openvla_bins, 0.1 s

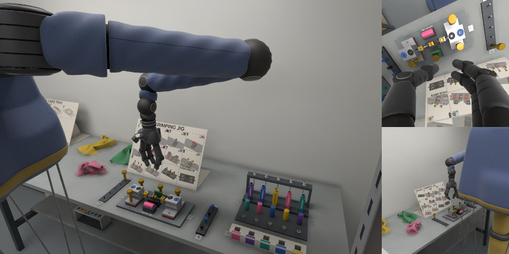R -167 159 1098, 4 92 38, -66 -27 71, 29, tips 0 -26 177, 15 25 179, -15 25 178. Base. Camera 1543, -3 -92 -38

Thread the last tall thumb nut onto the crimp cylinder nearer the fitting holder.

116 125 136 127 90 112 48 128 128 128 128 128 128 128 128 128 128 128 128
